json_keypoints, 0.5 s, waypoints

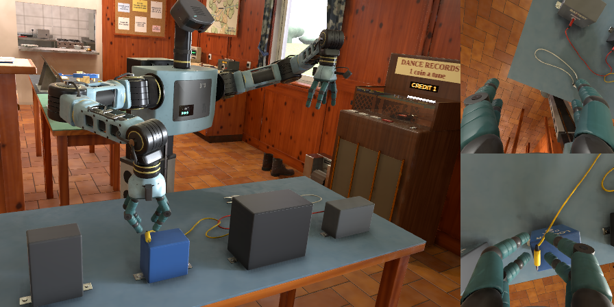R 428 -479 125, -9 10 -99, 59 81 3, 22, tips 19 -19 131, 19 19 131, -19 19 131, -19 -19 131. L 487 277 359, 0 0 -100, 0 -100 0, 112, tips 19 66 131, 19 -66 131, -19 -66 131, -19 66 131. Base. Camera 1073 -1051 571, -56 77 -29, 79 61 9
{"right": {"points": [438.3, -491.1, 244.1, 415.6, -495.8, 124.5, 440.4, -461.6, 125.9], "thumb": [18.6, -19.2, 131.1], "index": [18.6, 19.2, 131.1], "middle": [-18.6, 19.1, 131.1], "ring": [-18.6, -19.1, 131.2]}, "left": {"points": [487.6, 276.7, 478.8, 487.4, 210.9, 358.8, 487.3, 342.6, 358.9], "thumb": [18.6, 66.1, 131.0], "index": [18.6, -66.1, 131.0], "middle": [-18.6, -66.1, 131.0], "ring": [-18.6, 66.1, 131.0]}, "base": [0.0, 0.0, 0.000]}

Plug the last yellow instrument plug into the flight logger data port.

{"right": {"points": [439.9, -491.8, 230.9, 417.9, -496.9, 111.2, 442.8, -462.8, 112.6], "thumb": [18.6, -19.3, 131.0], "index": [18.6, 18.8, 131.1], "middle": [-18.6, 19.2, 131.1], "ring": [-18.6, -18.8, 131.4]}, "left": {"points": [486.9, 276.6, 479.2, 486.6, 210.9, 359.1, 486.5, 342.6, 359.3]}, "base": [0.0, 0.1, 0.000]}
